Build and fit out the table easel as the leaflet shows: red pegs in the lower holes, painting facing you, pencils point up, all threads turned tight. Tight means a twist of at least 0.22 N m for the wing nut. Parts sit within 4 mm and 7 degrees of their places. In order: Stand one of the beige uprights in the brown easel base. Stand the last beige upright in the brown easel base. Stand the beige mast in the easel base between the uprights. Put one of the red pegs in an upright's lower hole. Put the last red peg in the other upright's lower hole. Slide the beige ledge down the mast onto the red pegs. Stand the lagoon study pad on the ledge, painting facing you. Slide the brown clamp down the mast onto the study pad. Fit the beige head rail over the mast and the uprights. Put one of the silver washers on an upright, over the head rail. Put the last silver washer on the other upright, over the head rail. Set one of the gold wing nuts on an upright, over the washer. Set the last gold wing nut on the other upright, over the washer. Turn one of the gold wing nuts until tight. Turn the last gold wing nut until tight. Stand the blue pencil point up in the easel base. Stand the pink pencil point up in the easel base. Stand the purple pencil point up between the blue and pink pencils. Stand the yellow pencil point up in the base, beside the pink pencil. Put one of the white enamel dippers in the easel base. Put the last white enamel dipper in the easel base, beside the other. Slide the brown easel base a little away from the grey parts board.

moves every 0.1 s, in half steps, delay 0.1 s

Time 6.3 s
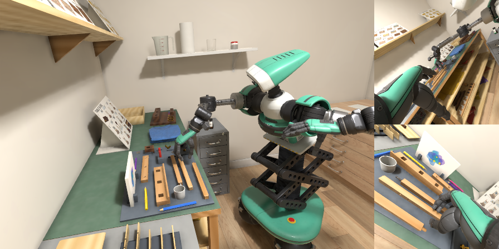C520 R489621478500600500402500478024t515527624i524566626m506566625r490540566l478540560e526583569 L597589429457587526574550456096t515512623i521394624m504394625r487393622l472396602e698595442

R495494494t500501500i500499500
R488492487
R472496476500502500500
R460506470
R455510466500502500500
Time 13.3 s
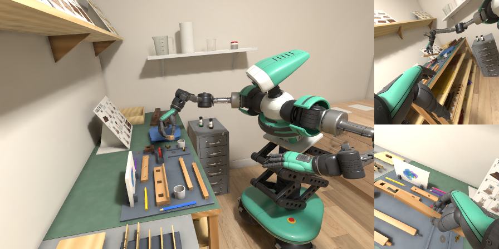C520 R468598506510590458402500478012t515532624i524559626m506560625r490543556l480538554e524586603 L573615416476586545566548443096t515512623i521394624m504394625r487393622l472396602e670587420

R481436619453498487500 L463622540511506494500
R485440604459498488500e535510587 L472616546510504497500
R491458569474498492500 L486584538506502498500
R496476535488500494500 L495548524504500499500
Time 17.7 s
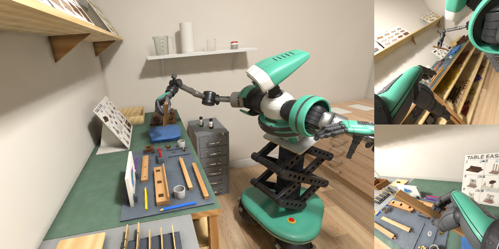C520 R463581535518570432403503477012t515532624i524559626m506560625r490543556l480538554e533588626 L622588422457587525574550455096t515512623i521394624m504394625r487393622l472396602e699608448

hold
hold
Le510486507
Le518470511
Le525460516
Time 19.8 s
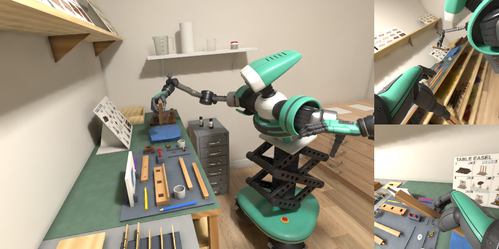C520 R451581551513571430401503484012t515532624i524559626m506560625r490543556l480538554e526588639 L601588426459587529570550449096t515512623i521394624m504394625r487393622l472396602e683594452

B537471458
B536473460
B532476465
B526481471
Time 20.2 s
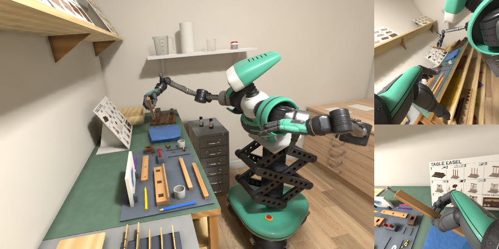C520 R436582575506570429400503494012t515532624i524559626m506560625r490543556l480538554e521588652 L573588436463587533565550442096t515512623i521394624m504394625r487393622l472396602e661594452

B518487480
B509494489
hold
hold
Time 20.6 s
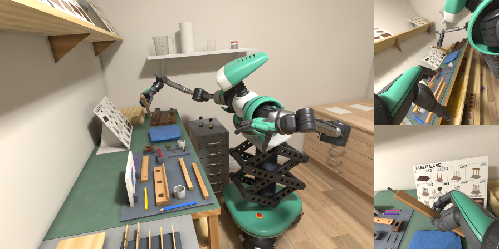C520 R428582590502570429400503500012t515532624i524559626m506560625r490543556l480538554e518588661 L556588443465587535562549438096t515512623i521394624m504394625r487393622l472396602e645594454

hold
hold
R497496512494500499500
R496488525490500500500
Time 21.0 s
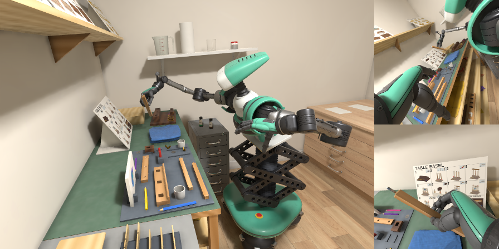C520 R429582589502570429400503500012t515532624i524559626m506560625r490543556l480538554e518588662 L557588442465587535561550439096t515512623i521394624m504394625r487393622l472396602e645594454

R495490551487500500500
R492498573484498499500
R492504600477498500500
R496506618473500500500
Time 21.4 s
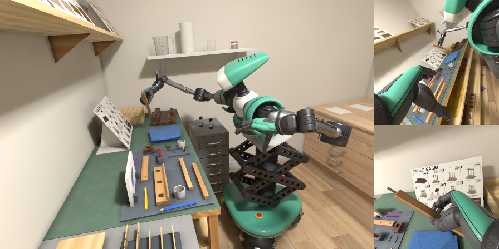C520 R428580598503564424400503499012t515532624i524559626m506560625r490543556l480538554e520589664 L557588442465587535561550439096t515512623i521394624m504394625r487393622l472396602e645594454

R502504626467500499500
R504502626463498500500e535510524
R507502627457498499500
R509502626456500498500
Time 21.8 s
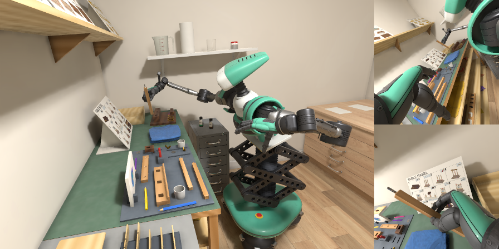C520 R427580625504543410400503497012t515532624i524559626m506560625r490543556l480538554e529593671 L557588442465587535561550439096t515512623i521394624m504394625r487393622l472396602e645594454

R513502618456500498500
R514504606457498499500
R513508588461498501500
R510512567467498499500
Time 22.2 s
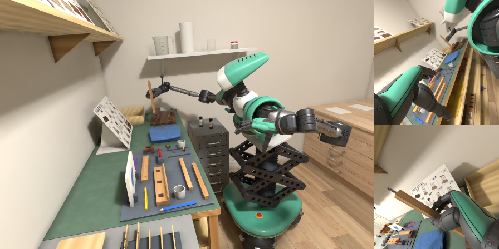C520 R430580647504514401400503496012t515532624i524559626m506560625r490543556l480538554e529596670 L557588442465587535561550439096t515512623i521394624m504394625r487393622l472396602e645594454

R508516544479498498500
R506518525487498500500
R503512510493500500500
R502506503497500500500
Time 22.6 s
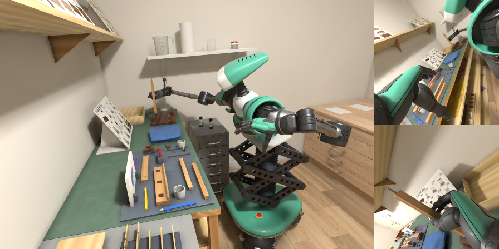C520 R431583656505500400400503495012t515532624i524559626m506560625r490543556l480538554e528598669 L557588442465587535561550439096t515512623i521394624m504394625r487393622l472396602e645594454

hold
hold
R500498500
hold
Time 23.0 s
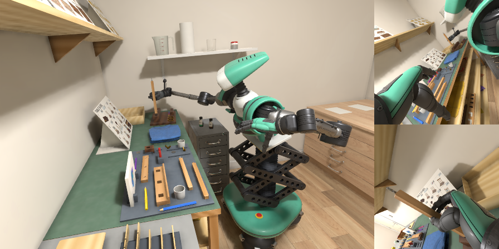C520 R431583656505499400400503495012t515532624i524559626m506560625r490543556l480538554e528598669 L557588442465587535561550439096t515512623i521394624m504394625r487393622l472396602e645594454

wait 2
R499500498
R499504496
R499508496
R500508497
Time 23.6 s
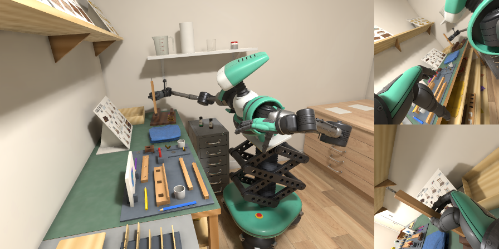C520 R431584655505499400400503495012t515532624i524559626m506560625r490543556l480538554e528598669 L557588442465587535561550439096t515512623i521394624m504394625r487393622l472396602e645594454

R498506497500498500500
R498506497
R499506496e494510492
R500506497e498514494
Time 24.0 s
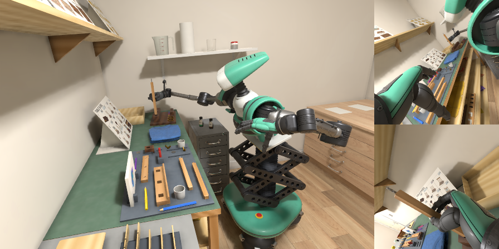C520 R430585655506499400400503494012t515532624i524559626m506560625r490543556l480538554e527599668 L557588442465587535561550439096t515512623i521394624m504394625r487393622l472396602e645594454

R500506500
R501506502
R500504500
R502508499
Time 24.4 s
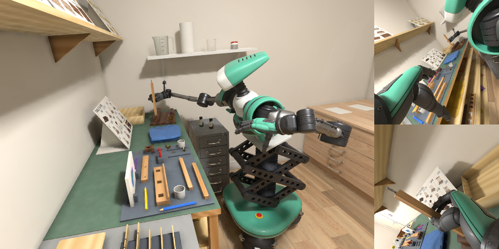C520 R430587655506499400400503494012t515532624i524559626m506560625r490543556l480538554e526601667 L557588442465587535561550439096t515512623i521394624m504394625r487393622l472396602e645594454

R500510500
R500512500
R500510500
R502512499
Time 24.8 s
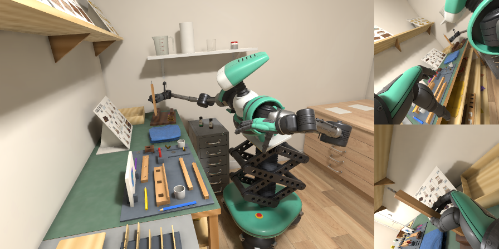C520 R430589655506499400400503494012t515532624i524559626m506560625r490543556l480538554e526601667 L557588442465587535561550439096t515512623i521394624m504394625r487393622l472396602e645594454

R502510499
R500512500
R500512500
R500512500
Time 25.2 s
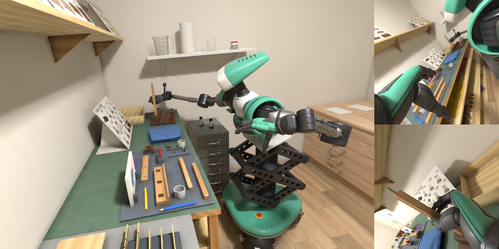C520 R430591655506499400400503494012t515532624i524559626m506560625r490543556l480538554e527603667 L557588442465587535561550439096t515512623i521394624m504394625r487393622l472396602e645594454

R501512502
R501510502
R502510499
R502512499
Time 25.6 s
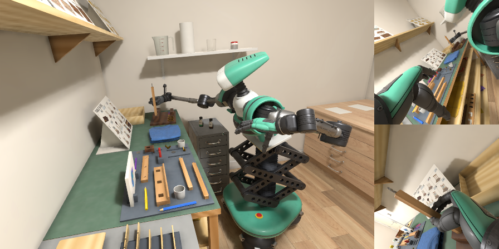C520 R431594655506499400400503494012t515532624i524559626m506560625r490543556l480538554e527603667 L557588442465587535561550439096t515512623i521394624m504394625r487393622l472396602e645594454

R500512500
R500510500
R500510500
R500512500
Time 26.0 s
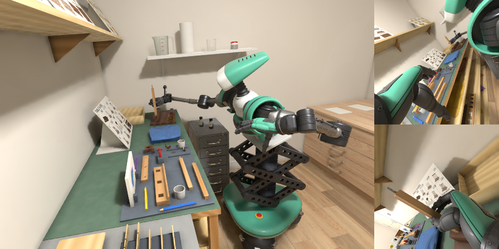C520 R431596655506499400400503494012t515532624i524559626m506560625r490543556l480538554e527604667 L557588442465587535561550439096t515512623i521394624m504394625r487393622l472396602e645594454

R500510500
hold
hold
hold
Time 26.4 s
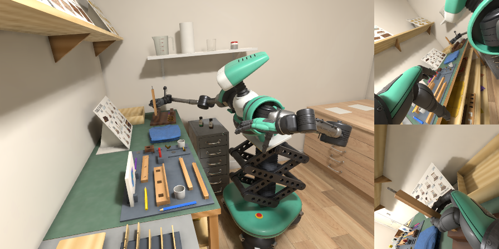C520 R431598655506499400400503494012t515532624i524559626m506560625r490543556l480538554e527605666 L557588442465587535561550439096t515512623i521394624m504394625r487393622l472396602e645594454

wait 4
Rt502514496i499493498m500494498l499500500
Rt500501500i500499500m500499500l500500501
Rt500499500i500501500m500501500l501500500
Rt500499500i500502500m500502500l501500500
Rt500499500i500502500m500502500
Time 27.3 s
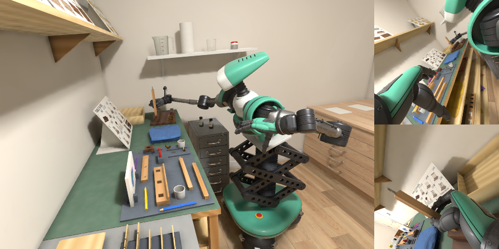C520 R430598655506499400400503494015t514530625i524560626m506561626r490543556l479538555e527605666 L557588442465587535561550439096t515512623i521394624m504394625r487393622l472396602e645594454

Rt500498500i500503500m500503500
Rt500497500
Ri500503500r500499501l500500501
Rt501500500r500499504l500501503
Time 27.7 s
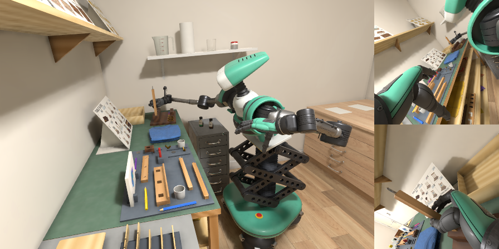C520 R431598655506499400400503494021t514528625i524564626m506564626r490543556l479538554e527605666 L557588442465587535561550439096t515512623i521394624m504394625r487393622l472396602e645594454

Rm500501500
R502498509503500500500r500499507l501500502
R502498523506500501500r500499505l500500502
R507488540513500500500i499500500r500499505
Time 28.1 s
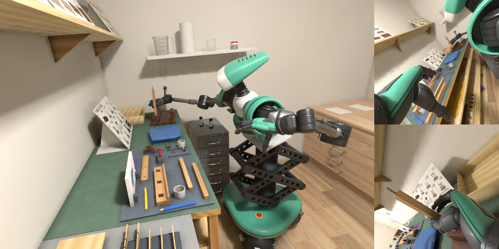C520 R431598657506501400400503494022t515528625i524565626m506565626r490541563l479538558e525603666 L557588442465587535561550439096t515512623i521394624m504394625r487393622l472396602e645594454

R512474553522502499500r500500502
R527452550530502500500r500500502l500501501
R543434531536502501500
R552422509540500500500
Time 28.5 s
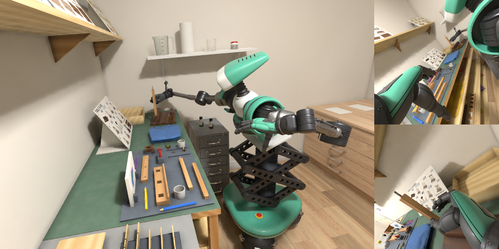C520 R434592665505516401400504496022t515528625i523565626m506565626r490541566l478539559e523596666 L557588442465587535561550439096t515512623i521394624m504394625r487393622l472396602e645594454

R558412484543500501500
R565408457544500499500e587458550
R566412428544502499500
R563422411540502500500
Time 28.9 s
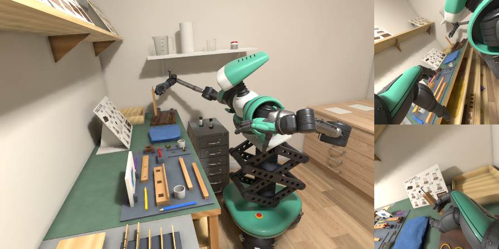C520 R448574659504548412400505498022t515528625i523565626m506565626r490541566l478539559e542587678 L557588442465587535561550439096t515512623i521394624m504394625r487393622l472396602e645594454

R551442395536500501500
R541462385532500499500
R525492379526500498500
R510518380519502498500
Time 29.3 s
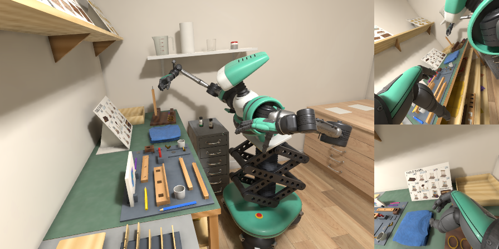C520 R456567638503567426400505500022t515528625i523565626m506565626r490541566l478539559e548584680 L557588442465587535561550439096t515512623i521394624m504394625r487393622l472396602e645594454

R495548386510502500500
R486564394
R482572406
R485570414
